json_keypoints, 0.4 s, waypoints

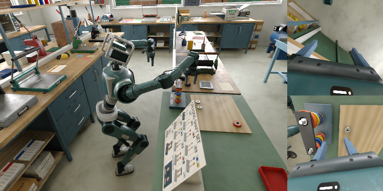R 531 -277 187, 1 0 -100, 98 -21 1, 55. L 412 284 162, 0 0 -100, 0 100 0, 110. Base. Camera -134 -1245 807, 24 81 -54, 95 -31 -4
{"right": {"points": [530.3, -277.7, 307.1, 494.7, -269.5, 186.7, 568.3, -285.0, 187.4]}, "left": {"points": [412.6, 284.1, 281.5, 412.4, 349.1, 161.5, 412.5, 219.1, 161.5]}, "base": [0.0, 0.0, 0.000]}

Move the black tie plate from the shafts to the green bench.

{"right": {"points": [460.4, -231.7, 347.6, 427.2, -214.1, 227.6, 493.8, -249.3, 227.6]}, "left": {"points": [412.5, 284.3, 281.2, 412.4, 349.3, 161.2, 412.5, 219.3, 161.2]}, "base": [-0.1, 0.2, 0.000]}
